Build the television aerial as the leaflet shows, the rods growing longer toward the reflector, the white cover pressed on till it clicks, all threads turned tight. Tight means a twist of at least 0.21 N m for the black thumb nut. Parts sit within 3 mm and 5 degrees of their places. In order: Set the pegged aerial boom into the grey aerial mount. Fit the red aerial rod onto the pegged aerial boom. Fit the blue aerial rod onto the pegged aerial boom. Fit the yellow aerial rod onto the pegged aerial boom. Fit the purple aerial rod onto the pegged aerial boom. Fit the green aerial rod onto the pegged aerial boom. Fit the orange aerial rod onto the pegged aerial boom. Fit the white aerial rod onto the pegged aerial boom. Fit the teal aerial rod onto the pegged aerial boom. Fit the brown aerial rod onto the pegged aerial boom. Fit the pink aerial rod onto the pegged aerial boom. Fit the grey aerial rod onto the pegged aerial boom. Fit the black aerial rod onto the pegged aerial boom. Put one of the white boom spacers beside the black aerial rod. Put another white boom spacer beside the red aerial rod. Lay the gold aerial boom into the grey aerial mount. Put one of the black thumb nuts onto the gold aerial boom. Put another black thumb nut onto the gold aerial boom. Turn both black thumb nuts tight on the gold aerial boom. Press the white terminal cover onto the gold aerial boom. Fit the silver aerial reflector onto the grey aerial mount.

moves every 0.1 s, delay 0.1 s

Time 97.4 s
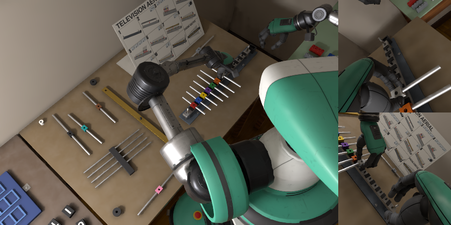C561 R600711446491600504406490533024t515528624i524567625m506566625r490540566l479539560e684663376 L558739430502600503434504425013t516468624i524440626m507440625r490457556l478458551e487656358

L499500501500500500500
L500500500
hold
L500500499500501500500t501482494m499508497
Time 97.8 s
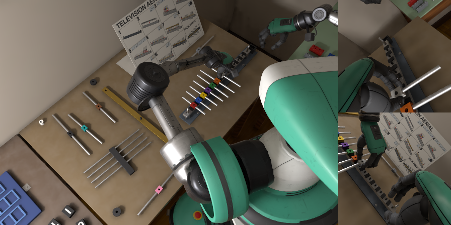C561 R600711446491600504406490533024t515528624i524567625m506566625r490540566l479539560e684663376 L558739431502600503434504425013t516468624i524440626m507440625r490457556l478458551e486656358

L501502499499502499500
L501505500498503498500
L501508500
L500508500
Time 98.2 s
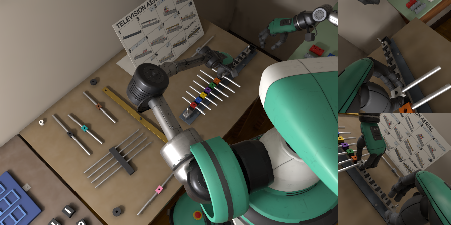C561 R600711446491600504406490533024t515528624i524567625m506566625r490540566l479539560e684663376 L558740430503600502433504426013t515468624i524440626m507440625r490457556l478458551e486658358

hold
hold
hold
hold
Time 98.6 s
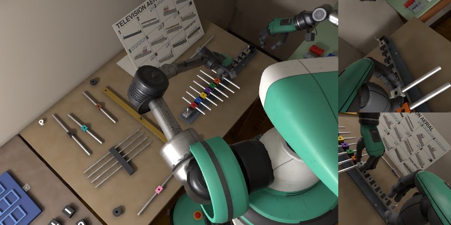C561 R600711446491600504406490533024t515528624i524567625m506566625r490540566l479539560e684663376 L559742430504600501432504427013t515468624i524440626m507440625r490457556l478458551e486660358

L500502500t501491498i499504499m500504499
Lt499500500i500501500m500501500
Lt500501500i500499500m500499500
Lt500502500i500499500m500498500
L500501499t500502500i500498500
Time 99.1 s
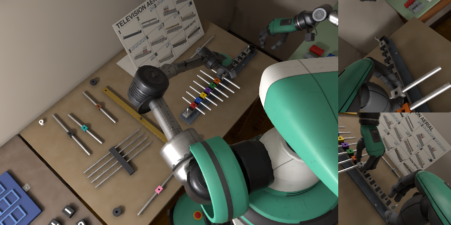C561 R601711446491600504406490533024t515528624i524567625m506566625r490540566l479539560e684663376 L559742431504600501432504427015t515469624i524439626m507439626r490457556l478458551e486660358

L500498499t500503500i500497500m500497500
L500495499t500506500i500495499m500495499r500502503l500501503
L500491500t501507500i500497499r500503504
L499486500m500498500r500501505l501502506
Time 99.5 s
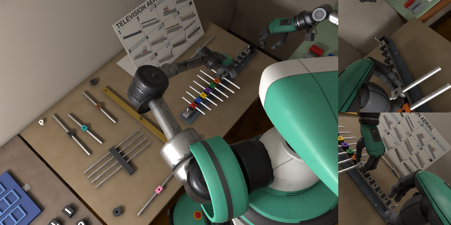C561 R600711446491600504406490533024t515528624i524567625m506566625r490540566l479539560e684663376 L559741430504600501432504427020t515470624i524435626m507435626r490458557l478459551e486659358

L498483499r500501503l501501504e497491498
L491483496t500499500l500500503e491489494
L482484492t500498500r500500502l500500502e484489489
L466488487r500500502e472494480
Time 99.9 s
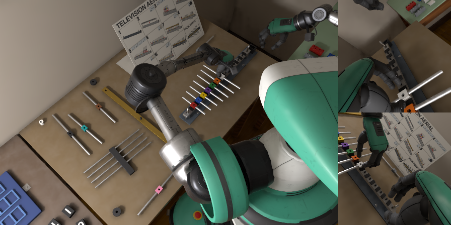C561 R600711446491600504406490533024t515528624i524567625m506566625r490540566l479539560e684663376 L558736430504600502432504427027t515475624i524434625m507433626r490459561l478460557e484656356

L452492482500498500500t500498500r500500502e464494471
L441500478499487500500r500500502l501500501e464486466
L439504476499475500500r500500502e465487462
L443506476499466500500r500500502e466502461
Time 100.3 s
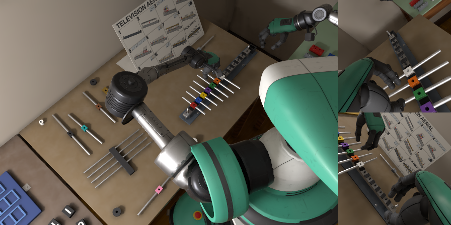C561 R601711446491600504406490533024t515528624i524567625m506566625r490540566l479539560e684663376 L543732425504600502434504425025t515473624i524434625m507433626r490460564l478460558e471652346

L447506478500463501500l500501501e469511461
L451505481500461501500e477514468
L453503483500461501500e484511474
L456507482499461501500e488512480
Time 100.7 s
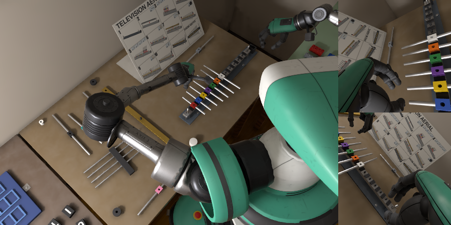C561 R600711446491600504406490533024t515528624i524567625m506566625r490540566l479539560e684663376 L520734415503600503475504403024t515472624i524434625m507433626r490460566l479461559e459654330

L457504484500461501500e491508483
L459505484500461501500e495507490
L459504485500461501500e498505495
L460505485499461501500
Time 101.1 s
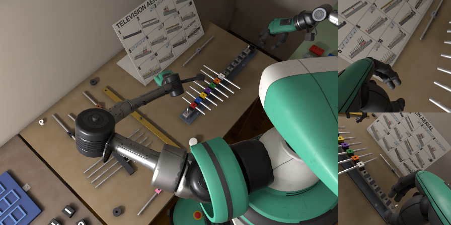C561 R600711446491600504406490533024t515528624i524567625m506566625r490540566l479539560e684663376 L502736408501600504528503404024t515472624i524434625m507433626r490460566l479461560e455658322

L460504485499461501500
L461504485499461501500
L461504485499461501500e501503503
L460504485499461501500e502501505
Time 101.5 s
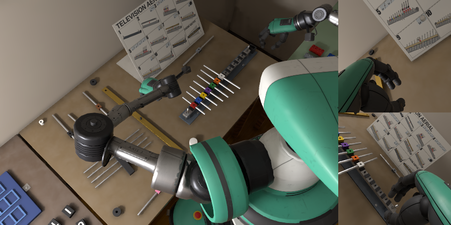C561 R600711446491600504406490533024t515528624i524567625m506566625r490540566l479539560e684663376 L484738401499600503578503437024t515472624i524434625m507433626r490460566l479461560e454660321

L459504485499461501500
L459504485499461501500
L458504485499461501500
L457505484499461501500
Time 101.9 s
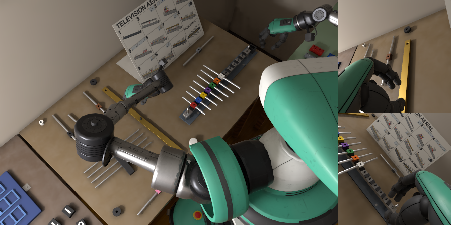C561 R600711446491600504406490533024t515528624i524567625m506566625r490540566l479539560e684663376 L468740395498600502599502486024t515472624i524434625m507433626r490460566l479461560e454661321

L456505483499461500500e501504502
L453505482499462500500e501503502
L450505481500462500500e500504499
L445506478500463501500e500507500
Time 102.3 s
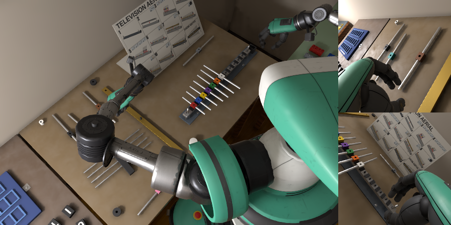C561 R600711446491600504406490533024t515528624i524567625m506566625r490540566l479539560e684663376 L450742388498600500592502540024t515472624i524434625m507433626r490460566l479461560e454664322

L441506478500466501500
L443508478499478500500
L450512480500490500500
L462513485
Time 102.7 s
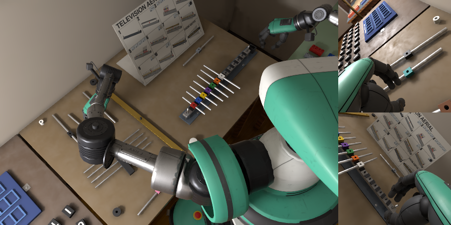C561 R600711446491600504406490533024t515528624i524567625m506566625r490540566l479539560e684663376 L429744380498600499567502574024t515472624i524434625m507433626r490460566l479461560e454667321

L475511490
L489506496
L497502499
L500500501
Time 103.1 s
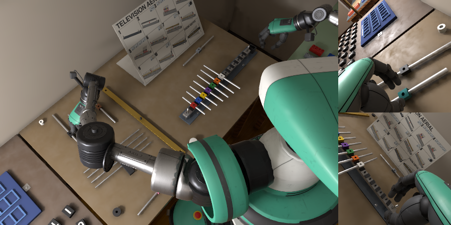C561 R600711446491600504406490533024t515528624i524567625m506566625r490540566l479539560e684663376 L415749374499600498563502577024t515472624i524434625m507433626r490460566l479461560e454669320

hold
hold
L500506500500501500500t500502500i500498500m500499499
L499511501500501501500
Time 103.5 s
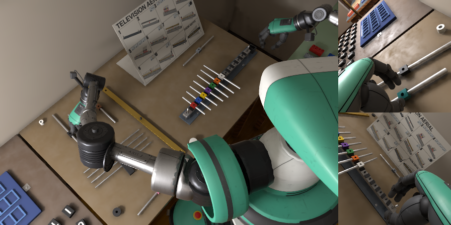C561 R600711446491600504406490533024t515528624i524567625m506566625r490540566l479539560e684663376 L415750375498600499564502577024t515472624i524434625m507433626r490460566l479461560e454669320

L499513501500501501500
L499511501
L500507500
hold
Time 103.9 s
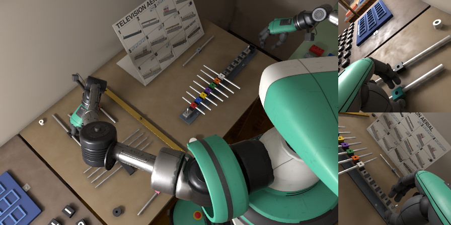C561 R600711446491600504406490533024t515528624i524567625m506566625r490540566l479539560e684663376 L415755375498600498565503576027t515474624i524432625m507432625r490460566l479461560e455671321

hold
Lt500498500i499502500m499502500
L500500500t500492500i499507500m499507500
Lt500496500i500504500m500503500
Lt500495499i500502500r500500499l500499499
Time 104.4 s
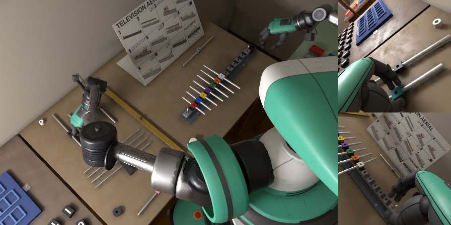C561 R600711446491600504406490533024t515528624i524567625m506566625r490540566l479539560e684663376 L415755375497600499565503576023t515472624i524434625m506435625r490460566l479461560e455672321

Lt499500500i500501500m500501500r500500501l500499500
Lt500497500i500504500m500504500
Lr500500501
Lt500501500i500505500m500499500
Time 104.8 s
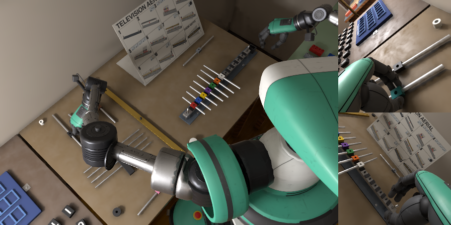C561 R600711446491600504406490533024t515528624i524567625m506566625r490540566l479539560e684663376 L415755375497600499565503576016t515469624i524438625m506438625r490460566l478460560e455672321

Lt500495498i499502499m500501499r500500499
Lt501488496i499504498m500504498r500500497l501500498
L501499500t502482494i499506497m499508497
L504490501t502484495r500500497l501500497e498493499
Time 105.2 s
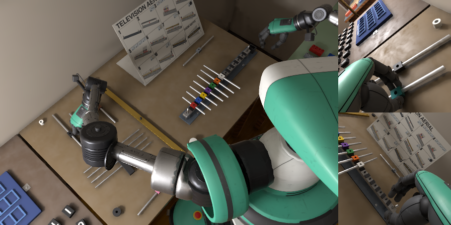C561 R600711446491600504406490533024t515528624i524567625m506566625r490540566l479539560e684663376 L415755375498600499565503576015t515468624i523439625m506438625r490460565l479460559e455672321

L509480503r500500497e497488497
L519469507t502486496r500500497l500500498e497485497
L529465512500501500500r500500497l500500498
L542470518500509499500r500500497l500500498
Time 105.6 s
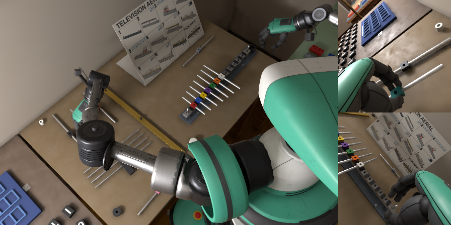C561 R600711446491600504406490533024t515528624i524567625m506566625r490540566l479539560e684663376 L419748377497600499565503576013t515467623i524439625m506438625r490460562l479460556e454668320

L553481521499518499500
L558490523499527500500r500499497l500499498
L558496523499532500500e502493506
L554498522499535499500e503492508
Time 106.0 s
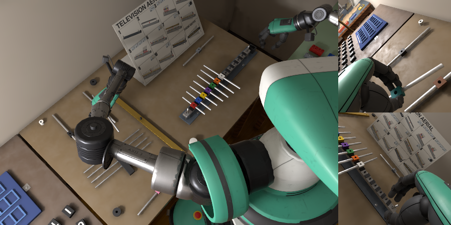C561 R600711446491600504406490533024t515528624i524567625m506566625r490540566l479539560e684663376 L441739386497600499583503555013t515467624i524439625m506439625r491460558l479460553e454664320

L551498520499536499500r499499499l500499498e502494505
L548498519500537499500e502495504
L546499518500537499500e502496504
L543498518500536499500r500499499e502496504
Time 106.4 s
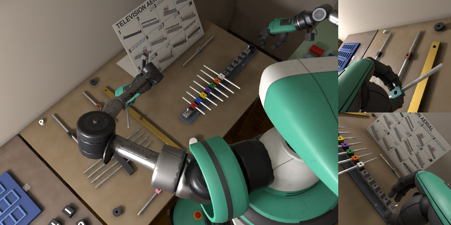C561 R600711446491600504406490533024t515528624i524567625m506566625r490540566l479539560e684663376 L462738394497600500600503507013t515467624i524439625m506439624r490459557l478458551e455662323

L542498518500536499500e502496504
L542499517500536499500e502496504
L541498516500536500500e502497504
L541498516501536500500e500497501
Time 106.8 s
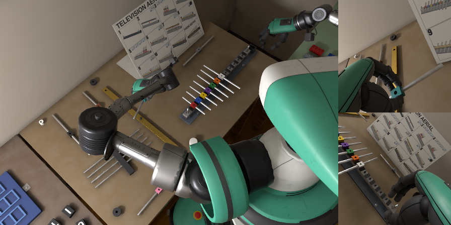C561 R600711446491600504406490533024t515528624i524567625m506566625r490540566l479539560e684663376 L479738401497600500590503457013t515467624i524439625m506439624r490458556l478458551e456660325

L540498516501537499500e502497503
L540498516500537499500
L540499516500536499500
L541498517500536499500t500486496r500499500
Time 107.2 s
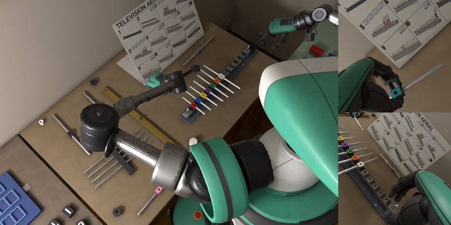C561 R600711446491600504406490533024t515528624i524567625m506566625r490540566l479539560e684663376 L493737407497600502563503422013t515467624i524439625m506439624r490458556l478458551e457659327

L542498518500536499500e505495509
L543498518501536499500e508493513
L543498519501536499500e511493517
L545498519500537499500e514495521
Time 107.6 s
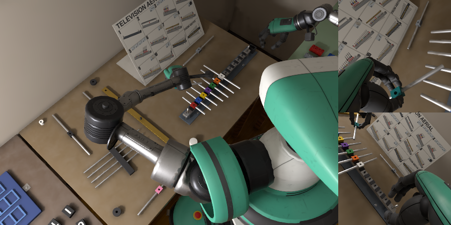C561 R600711446491600504406490533024t515528624i524567625m506566625r490540566l479539560e684663376 L511736414498600503516503401013t515467624i524439625m506439625r490457556l478458551e460657331

L547497521500537499500e519492525
L550497522500536499500e526489530
L554496524501535499500
L558498525501532499500
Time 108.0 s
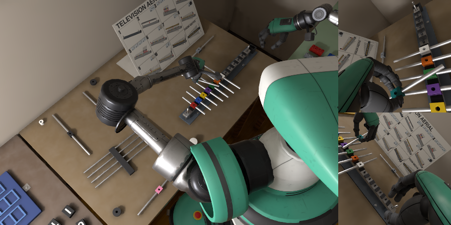C561 R600711446491600504406490533024t515528624i524567625m506566625r490540566l479539560e684663376 L533736423500600503460502409013t515467624i524439625m506439625r490457556l478458551e468653342

L559498526501527498500
L555501523500516498500e538514529
L547505520
L535508515
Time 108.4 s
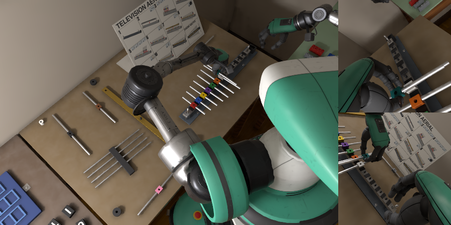C561 R600711446491600504406490533024t515528624i524567625m506566625r490540566l479539560e684663376 L555736433501600503433503426013t515467624i524439625m506439625r490457556l478458551e483657355

L523509510
L511507505
hold
hold
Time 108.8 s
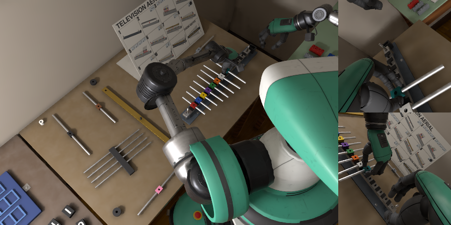C561 R601711446491600504406490533024t515528624i524567625m506566625r490540566l479539560e684663376 L564739436502600503433503426013t515467624i524439625m506439625r490457556l478458551e492660361

hold
L500503500501498501500
L500506501502496501500
L501508500501497501500e502505501
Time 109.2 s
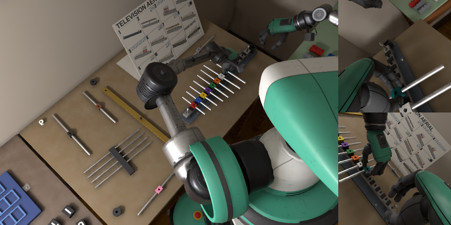C561 R600711446491600504406490533024t515528624i524567625m506566625r490540566l479539560e684663376 L564740436502600503434504425013t515467624i524439625m506439625r490457556l478458551e492660361

L500507500e499510500
L499506500t501485495e499509500
hold
hold
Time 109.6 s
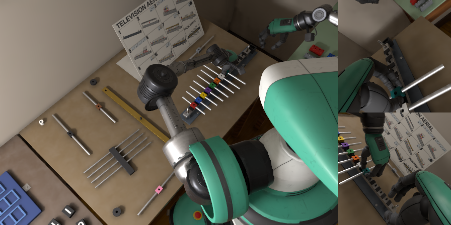C561 R600711445491600504406490533024t515528624i524567625m506566625r490540566l479539560e684663376 L564742436501600504436504423013t515467624i524439625m506439625r490457556l478458551e493662361

hold
L499502500t501489497i499505499m500505498
Lt500496499i500502499m500502499
L499503500t500501500i500499500m500499500
Lt500502500m500499500
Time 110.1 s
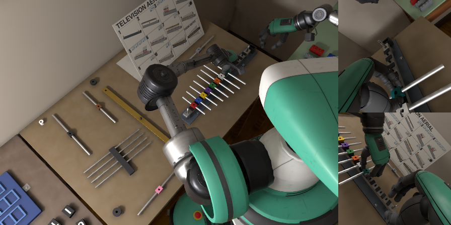C561 R600711446491600504406490533024t515528624i524567625m506566625r490540566l479539560e684663376 L564742436501600504436504423014t515467624i524439625m506438625r490457556l478458551e492662361

L499501500t500502500i500498500m500498500
L499498500t500503500i500498500m500498500
L499495500t500504501i500498500
L500491500
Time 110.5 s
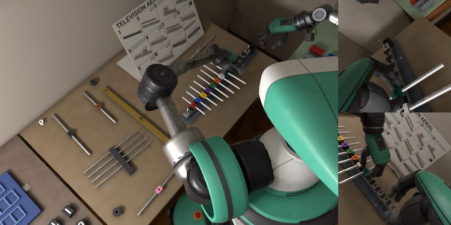C561 R601711446491600504406490533024t515528624i524567625m506566625r490540566l479539560e684663376 L564742436501600504436504423018t515469624i524436625m506435625r490457556l478458551e492662361

L500486500t500504501
L499483499t500503500
L491483497t500501500r500502504l500501501
L481484495i500499500m500499500r500501504l501502505
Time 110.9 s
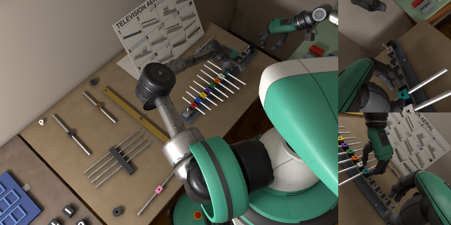C561 R600711446491600504406490533024t515528624i524567625m506566625r490540566l479539560e684663376 L564737436501600505436504423022t515472624i524435625m506435625r490457556l478458551e491660360

L464488492r500502507l500501504e472491484
L451493487l500501503e464493477
L440499484500500501500r500501505l501502503e459497470
L436503483501501501500r500500502l501501503e459502466
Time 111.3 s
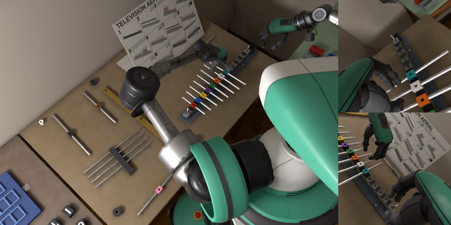C561 R601711446491600504406490533024t515528624i524567625m506566625r490540566l479539560e684663376 L548732432500600505436504423023t515472624i524434625m506434625r490460563l478460556e481657354

L434507482501501501500r500500502e461505463
L434508482501501501500e465508462
L434508482501502502500l500500501e469510461
L434507482501502502500l500500501e473511461
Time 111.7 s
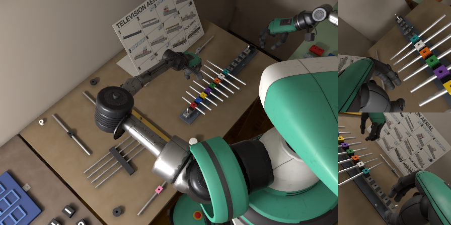C561 R600711446491600504406490533024t515528624i524567625m506566625r490540566l479539560e684663376 L521735425499600507435505424023t515472624i524434625m506434625r490460566l479461558e465658339

L435507482501502502500l500500501e477512462
L435507483501501502500e481511463
L435507483501501502500e485511465
L434507483502502502500e488510467
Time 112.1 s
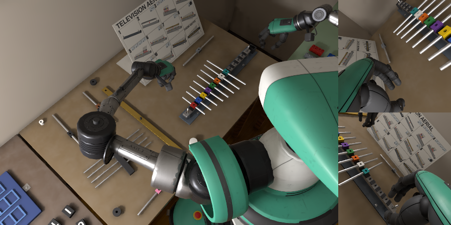C561 R600711446491600504406490533024t515528624i524567625m506566625r490540566l479539560e684663376 L494738418496599510434505425023t515472624i524434625m506434625r490460566l479461559e455663324

L434507482502502502500e491509472
L434507483e494508476
L435507483501501502500e496508481
L435507483502501502500e497507486
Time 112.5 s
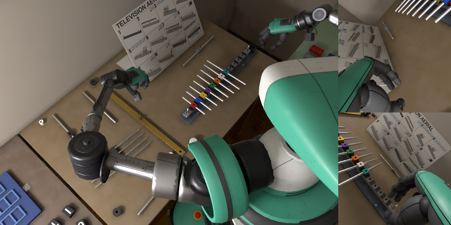C561 R600711446491600504406490533024t515528624i524567625m506566625r490540566l479539560e684663376 L467740411494599512432505427023t515472624i524434625m506434625r490460566l479461559e451667312

L435508483502501502500
L435507484
L440510484500501501500
L447512487
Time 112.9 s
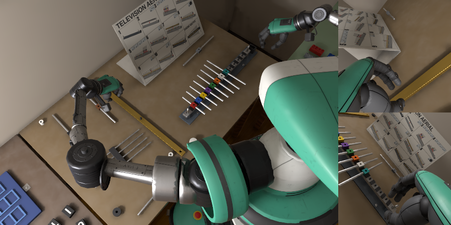C561 R600711446491600504406490533024t515528624i524567625m506566625r490540566l479539560e684663376 L444743405492599514431505428023t515472624i524434625m506434625r490460566l479461559e451670307

L462513490
L475511494
L488507497
hold
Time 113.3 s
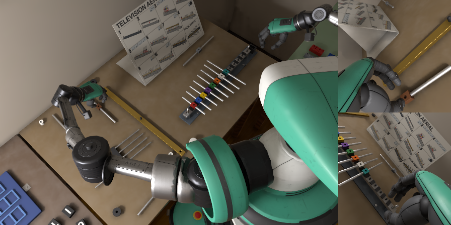C561 R600711446491600504406490533024t515528624i524567625m506566625r490540566l479539560e684663376 L427748401493599514431505428023t515472624i524434625m506434625r490460566l479461559e452675312

hold
L500499500
hold
L500503500t500502500i500498500m500498500
L500509499
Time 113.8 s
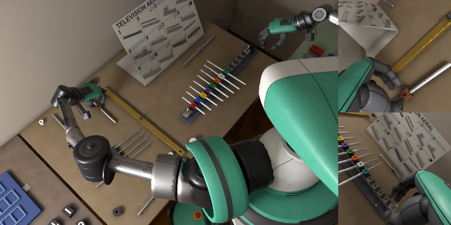C561 R600711446491600504406490533024t515528624i524567625m506566625r490540566l479539560e684663376 L426749400492599514431504428023t515472624i524434625m506434625r490460566l479461559e453675312

L500513499500500501500e502502504
L500513499
L501509501
L501506500
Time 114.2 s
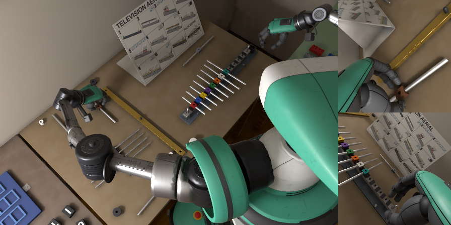C561 R600711446491600504406490533024t515528624i524567625m506566625r490540566l479539560e684663376 L426754400491599514431504428027t515474624i524432625m506432625r490460566l479461559e453676314

hold
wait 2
Lt500494500i500505500m500505500
Li500510500m500511500
hold
